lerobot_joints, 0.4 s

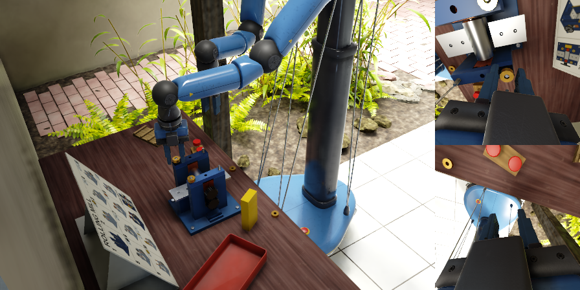R joints -30 6 100 0 -106 0, 418 -20 965, 0 0 -100, 50 -87 0, 35. L joints -3 38 54 0 -92 71, 652 189 980, 0 1 -100, 93 -37 0, 30. Torso joints 828. Base. Camera 987 1169 1778, -35 -72 -60, -87 48 -7
{"right_j1.pos": -30.1, "right_j2.pos": 6.2, "right_j3.pos": 100.0, "right_j4.pos": -0.1, "right_j5.pos": -106.4, "right_j6.pos": 0.1, "right_grip.pos": 37, "left_j1.pos": -2.8, "left_j2.pos": 38.2, "left_j3.pos": 53.7, "left_j4.pos": -0.3, "left_j5.pos": -91.8, "left_j6.pos": 70.9, "left_grip.pos": 32, "t1.pos": 827.5, "forward.pos": 0.0, "left.pos": 0.0, "turn_left.pos": 0.0}

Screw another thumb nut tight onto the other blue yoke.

{"right_j1.pos": -30.1, "right_j2.pos": 6.2, "right_j3.pos": 100.0, "right_j4.pos": -0.1, "right_j5.pos": -106.4, "right_j6.pos": 0.1, "right_grip.pos": 37, "left_j1.pos": -2.9, "left_j2.pos": 38.5, "left_j3.pos": 53.3, "left_j4.pos": -0.3, "left_j5.pos": -92.0, "left_j6.pos": 122.1, "left_grip.pos": 32, "t1.pos": 827.5, "forward.pos": 0.0, "left.pos": 0.0, "turn_left.pos": 0.0}
